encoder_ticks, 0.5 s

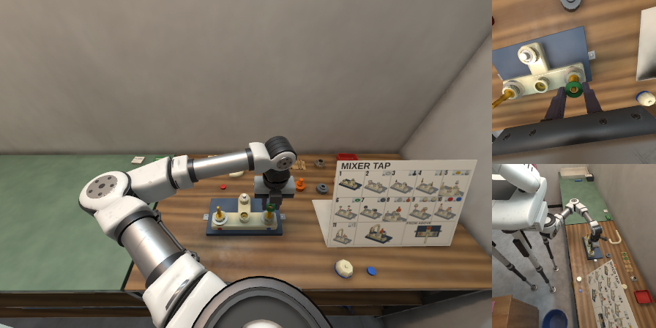R joints -67 90 85 134 87 94 102, 589 3 933, 0 0 -100, 20 -98 0, 31. Torso joints 651. Base. Head 11 45. Camera 250 16 1446, 70 14 -70, 20 -98 0
1284,3067,3020,3567,3041,3112,3207,31,651,0,0,2048,2177,2556

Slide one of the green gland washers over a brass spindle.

1281,3035,3100,3568,3120,3076,3210,0,652,0,0,2048,2178,2555
